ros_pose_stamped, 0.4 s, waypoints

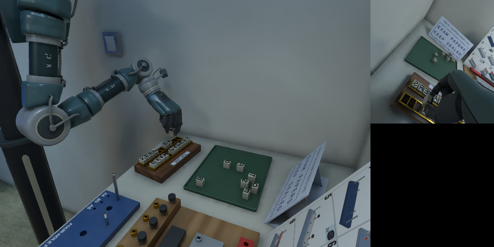R 324 -220 85, 0 0 -100, 37 -93 0, 5, tips 15 34 124, 15 64 125, 6 45 63, -10 43 56, -22 42 51. Base. Camera -39 -849 439, 51 76 -41, 82 -57 -2
pose: {position: {x: 0.3239, y: -0.2203, z: 0.0847}, orientation: {x: -0.982, y: -0.191, z: -0.003, w: 0.001}}
gripper: {position: 0.0054}
thumb: {thumb_x: 0.0150, thumb_y: 0.0345, thumb_z: 0.1241}
index: {index_x: 0.0154, index_y: 0.0644, index_z: 0.1252}
middle: {middle_x: 0.0064, middle_y: 0.0454, middle_z: 0.0625}
ring: {ring_x: -0.0098, ring_y: 0.0431, ring_z: 0.0558}
little: {little_x: -0.0219, little_y: 0.0421, little_z: 0.0508}
base: {forward: 0.0000, left: 0.0000, turn_left: 0.000}

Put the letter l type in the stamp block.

pose: {position: {x: 0.3223, y: -0.2159, z: 0.0728}, orientation: {x: -0.983, y: -0.182, z: 0.003, w: 0.003}}
gripper: {position: 0.0000}
thumb: {thumb_x: 0.0160, thumb_y: 0.0461, thumb_z: 0.1204}
index: {index_x: 0.0172, index_y: 0.0527, index_z: 0.1217}
middle: {middle_x: 0.0064, middle_y: 0.0446, middle_z: 0.0630}
ring: {ring_x: -0.0099, ring_y: 0.0433, ring_z: 0.0557}
little: {little_x: -0.0212, little_y: 0.0413, little_z: 0.0515}
base: {forward: 0.0000, left: 0.0001, turn_left: 0.000}
